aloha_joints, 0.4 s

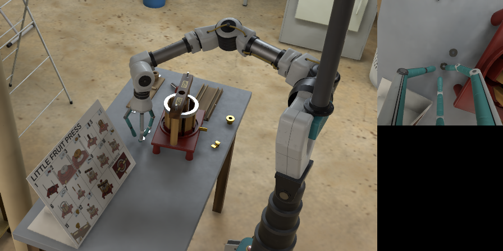R joints 99 13 -116 65 -73 68 38, 623 20 26, 1 4 -100, -99 -17 -2, 30, tips 0 -20 199, 20 11 201, -18 10 200. Torso joints 336. Base. Camera -194 1241 1378, 33 -67 -66, -87 -50 7
[1.720, 0.235, -2.022, 1.141, -1.277, 1.194, 0.664, 0.17, 0.000, -0.020, 0.199, 0.020, 0.011, 0.201, -0.018, 0.010, 0.200, 0.336, 0.000, 0.000, 0.000]

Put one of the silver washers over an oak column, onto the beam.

[1.747, 0.245, -2.029, 1.163, -1.277, 1.231, 0.673, 0.16, 0.000, -0.021, 0.199, 0.019, 0.011, 0.200, -0.018, 0.010, 0.200, 0.336, 0.000, 0.000, 0.000]
